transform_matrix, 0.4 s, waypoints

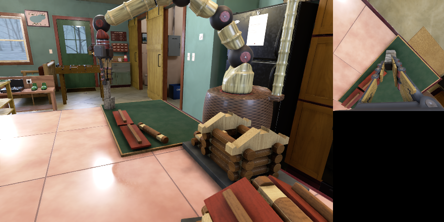R 592 -456 166, 0 0 -100, -90 -43 0, 21. Camera 1075 524 331, -66 -69 -30, -73 68 1
matrix: 0.434 -0.901 -0.003 0.592 -0.901 -0.434 0.004 -0.456 -0.005 0.001 -1.000 0.166; gripper: 0.021

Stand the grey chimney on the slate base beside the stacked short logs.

matrix: 0.517 -0.856 0.002 0.600 -0.856 -0.517 -0.008 -0.329 0.008 0.003 -1.000 0.234; gripper: 0.000
